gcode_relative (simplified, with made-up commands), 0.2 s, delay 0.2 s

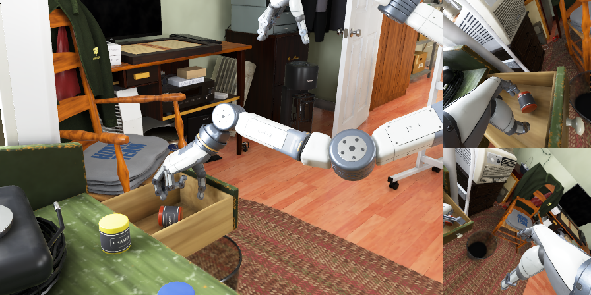R 530 31 1071, 0 0 -100, 100 0 0, 96, tips 15 -12 123, 21 106 124, 4 106 125, -13 107 122, -28 104 102. L 637 338 745, 2 -1 -100, -89 -46 -2, 69, tips 15 -5 124, 23 -88 126, 7 -89 126, -10 -40 66, -21 -39 60. Camera 132 1062 1217, 45 -81 -38, -87 -49 1

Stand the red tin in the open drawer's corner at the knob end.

T2 G91 G1 X7.7 Y2.7 Z0.5 A-0.2 B0.2 C-0.1 S69.0
